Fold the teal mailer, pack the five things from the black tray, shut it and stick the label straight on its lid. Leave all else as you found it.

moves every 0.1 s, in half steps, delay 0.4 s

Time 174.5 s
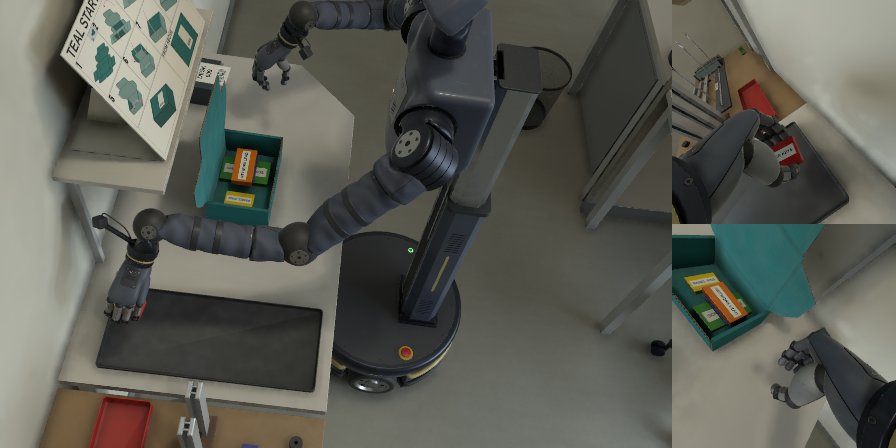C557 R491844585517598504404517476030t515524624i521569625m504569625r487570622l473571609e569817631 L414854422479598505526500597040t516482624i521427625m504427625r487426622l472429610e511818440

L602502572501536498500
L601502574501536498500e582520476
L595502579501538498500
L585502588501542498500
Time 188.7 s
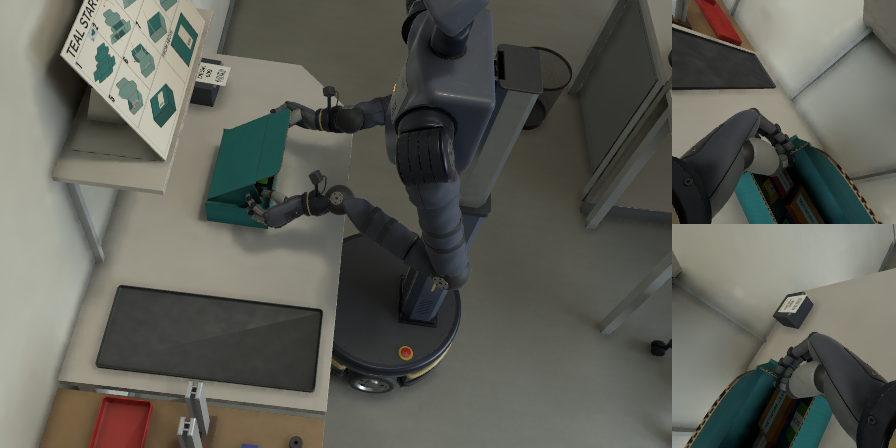C557 R487852554414525456460520590005t515535626i521553625m504556627r488554622l474550609e611836584 L481852495425525561558480579004t516465625i521447625m504444626r487447622l472450610e596836441

hold
Lt503475491m500507497r501505497
R500500500500500500500m501489495r500496498l498501500 L500500500500500500500
hold
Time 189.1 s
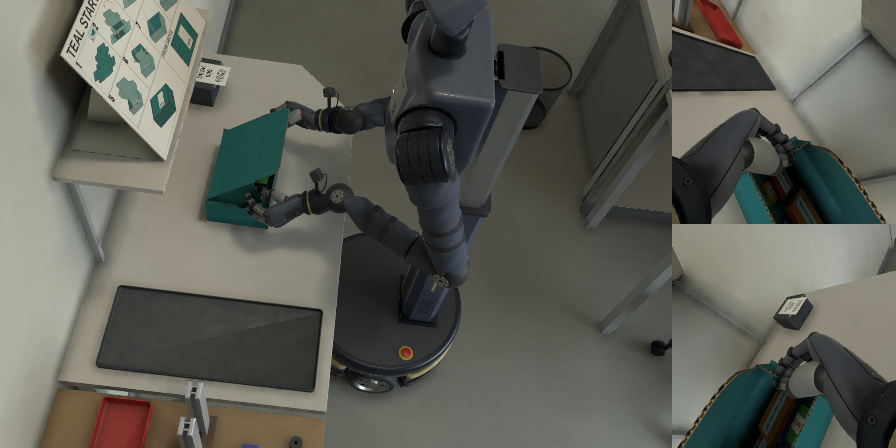C557 R487852554413525458462519590004t516536626i521553625m504556627r488554622l472551609e611836583 L481851495424526560557481580004t517465625i521447625m505445626r487447622l472451609e597836442

Lt502476491r500504498
Rt505526490m501489494l502499500
Rt503519494i499497499m501492496r501497499l501499500 Lt501483494i500505498m500505497r500502499
Rt501505499i500499500m500498499r500499500l501500500 Lt501495499i500501500m500502500r500501500
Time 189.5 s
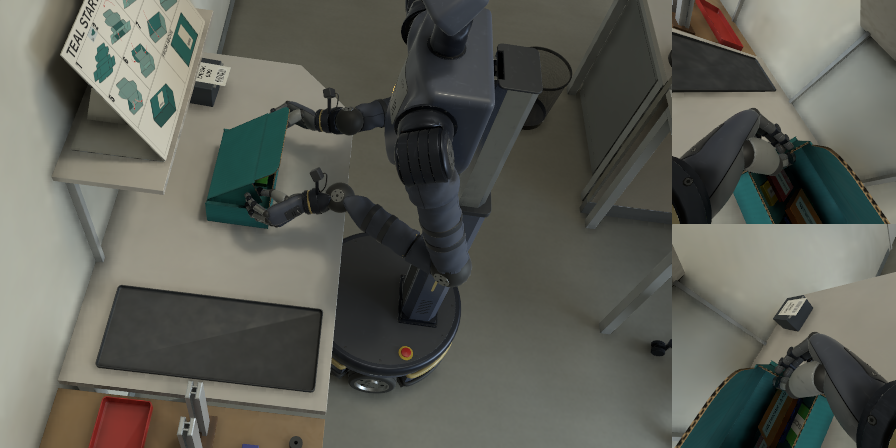C557 R487851553412526459463517591003t516536625i521553625m504556626r487554622l471551609e611836582 L481851495423526558556482581003t517464625i521447625m504445626r488447621l473451609e597836443

Rt500499500i500501500m500501500r500501500l499502500 Lt500501500i500499500m500499500r500499500l500499500
Rt500498500i500502500m500503500r500503500l499503500 Lt500502500i500498500m500498500r500498500l500497500
Rt500498499i500504500m500504500r500504500l499504500 Lt500502500i500496500m500496500r500496500l500496500
Rt500497499i500505500m500505500r500505500l500505500 Lt500503499i500494500m500494500r500494500l499495500
Rt499495499i500507500m500505500r500507500l500510500 Lt499504499i500493500m500494500r500493500l499491500
Rt499497499i500505500m500503499r500505500l500508500 Lt499503499m500497499l499492500
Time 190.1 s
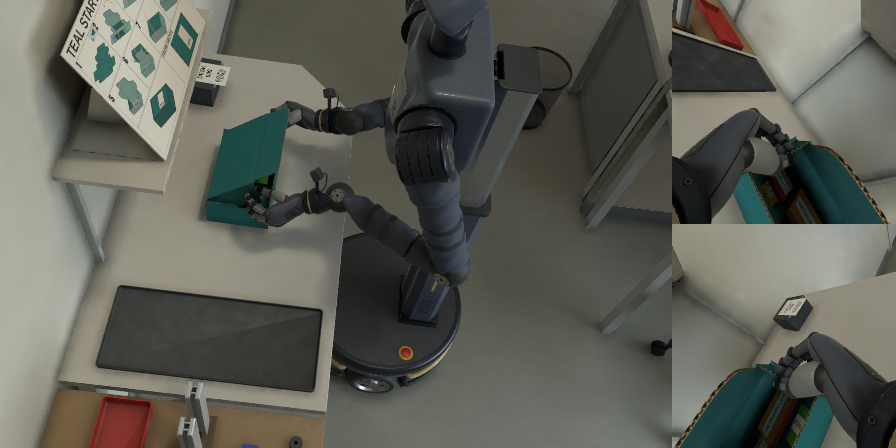C557 R487851554413526459462518591007t516534626i521554625m504556626r487554622l472552609e611836582 L481851495423526559556482581007t517467626i521446626m504444626r487446621l473451609e597836443

Rt499500499l501507500 Lt499500500l499493500
Ll500494500
Lt499498500
hold
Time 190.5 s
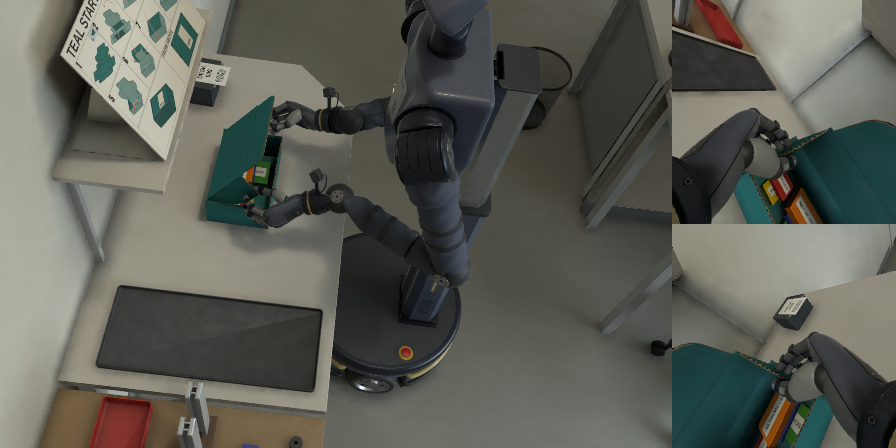C557 R487852554413526458462519591017t516530625i521560625m504562626r487561622l471560609e611836582 L481851495424526560557481580017t516470625i521439625m504438626r487439621l473443609e597836442

hold
R522502499497496498500t500496500i500505500m500505500r500505500l500505500 L523504500502504497500t500504500i500495500m500495500r500495500l500495500
R545502499493492496500 L545506494505506496500t500505500
R552494514495492497500 L550498478505506496500
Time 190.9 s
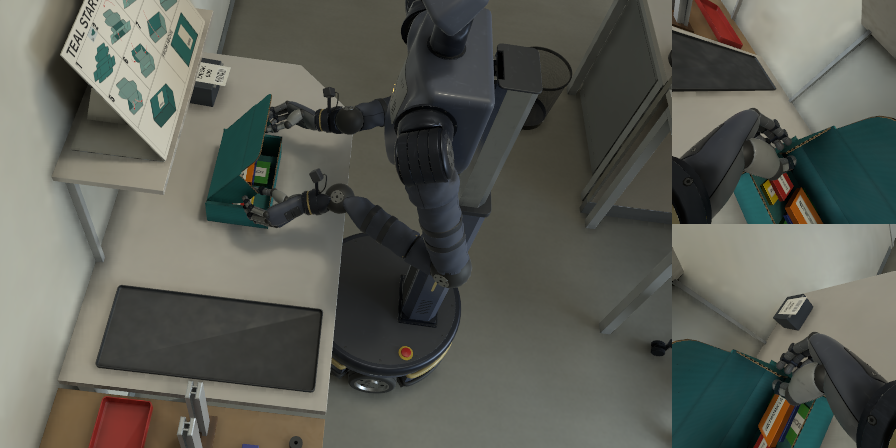C557 R487852554413525458462519590017t515531624i521562625m504563625r487563622l472565609e611836583 L481851495424526560557481580017t515469625i521438625m504438625r487438621l472436609e597836442

R545488534497494498500m500501500e545468538 L540490461505506496500
R532490556e546466528 L521490438e539466462
R523494567e543466514 L505492429e541468482
R512496547e526478506 L503494453e526480492
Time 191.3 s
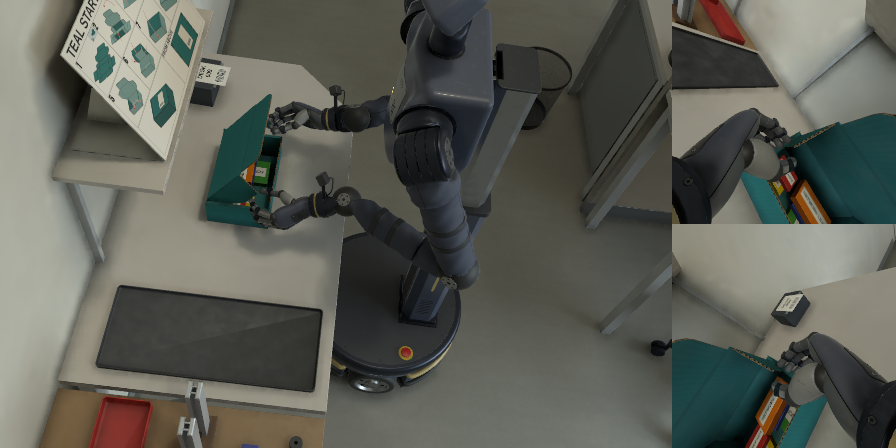C557 R493852554415526454459522588024t515527624i521566625m504567625r487567622l472569609e615834585 L487852494426526562559478578024t515473625i521434625m504433625r487433621l473431609e601833440

R504496516e507494500
Re501500498
hold
hold
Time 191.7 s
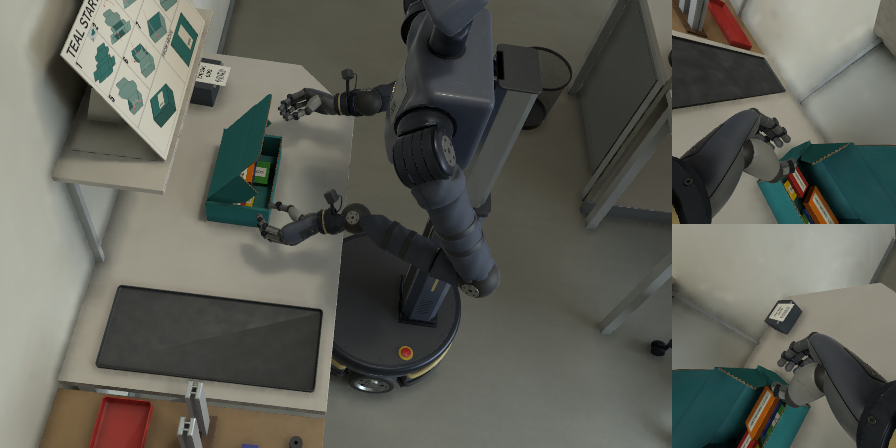C557 R500850565416526452457523587026t515527624i521567625m504567625r487568622l472569609e625826591 L491850482428526564560476576026t515474625i521433625m504433625r487433621l473431609e609826432

hold
R479498508510482487500t500504500i500496500m500495500r500495500l500495500 L499480502475504506500t500504500i500496500m500496500r500495500l500496500
R456496516520462475500 L496458502449508512500
R445496518524454468500i500496500m500495500r500495500l500495500 L491450507440510515500e478502475
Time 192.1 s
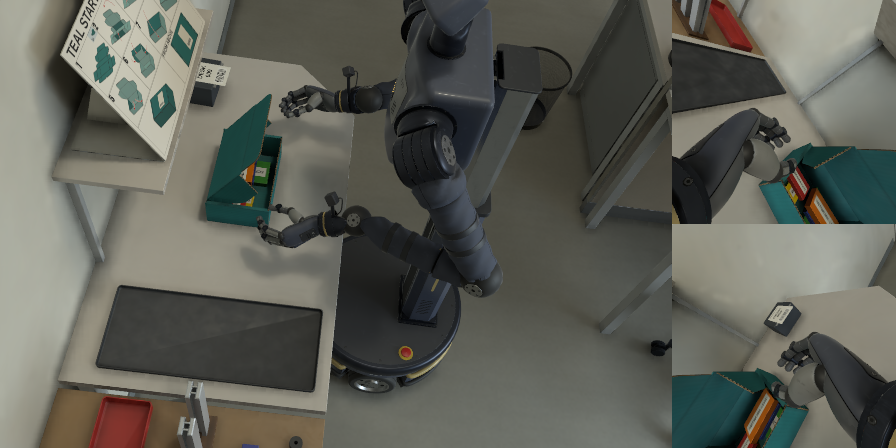C557 R500849566416526452457523587026t515527624i521567625m504567625r487568622l472569609e626825592 L491850481428526564560476576026t515474625i521433625m504433625r487433621l473431609e610825432

R447498519524454468500t500503500i500496500m500495500r500494500l500495500 L488452512440510515500e470508475
R449496516526454469500t500503500i500496500m500495500r500494500l500495500 L474452517442510515500
R450494514527454470500i500496500m500495500r500494500l500495500 L460450525442510515500
R449496516526456469500t500503500i500496500m500495500r500494500l500495500 L454452531442510515500
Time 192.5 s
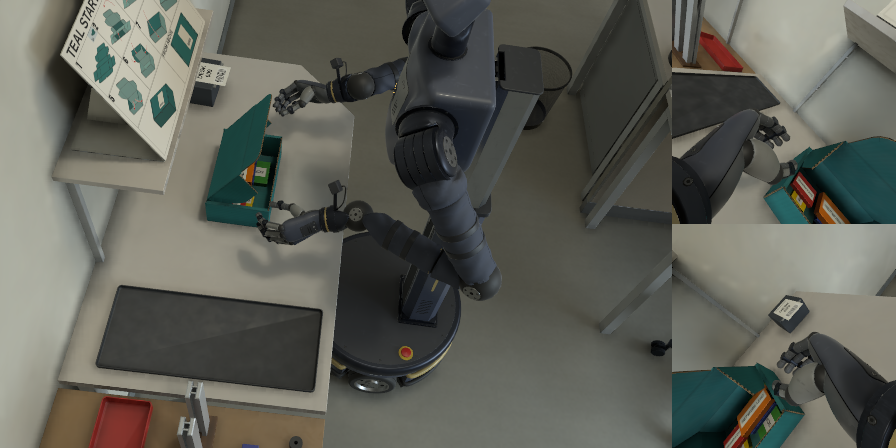C557 R495849567430540441445521581019t515530624i521564625m504563625r487563622l472565609e616824609 L491844481429537559564499577033t515477625i521429626m504429625r487428621l473427609e609825430

R448498518526456469500t500503500i500496500m500495500r500494500l500495500 L455452533441510514500e419532503
R446496517526454469500t500504500i500496500m500495500r500495500l500495500 L460454532440510515500e418524500
R444496511526454469500t500504500i500496500m500495499l500496500 L466454531441510516500
R443498501523456469500t500504500i500495500 L474454531441510516500
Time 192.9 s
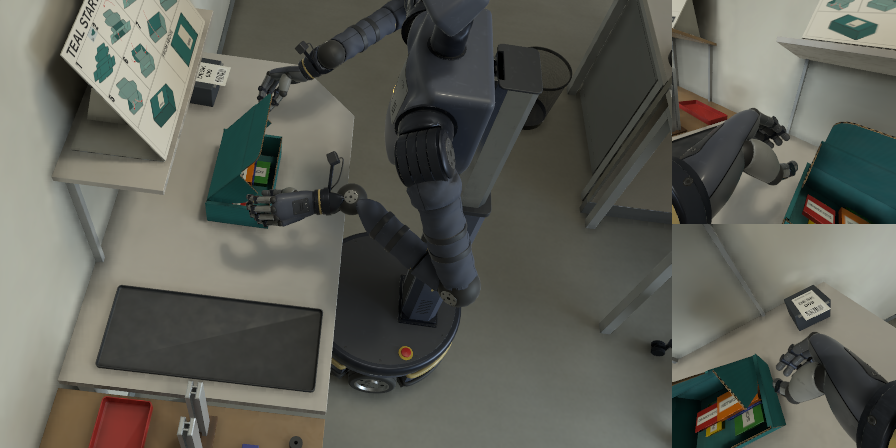C557 R485850571464565433425523562010t515533624i521559625m504557625r487557622l472559609e585810638 L484834485427553544567539563034t515478625i521429626m504429625r487428621l473427609e598830428

R437500493523458469500t500504500i500495500m500498500 L485454533441510516500
R429508472519466476500t500504500 L505456543444508520500e456508511
R422514447513478482500t500504500 L529458550448504525500e478508517
R425518435509488489500t500503499i499497499 L563464547457502530500e515504514
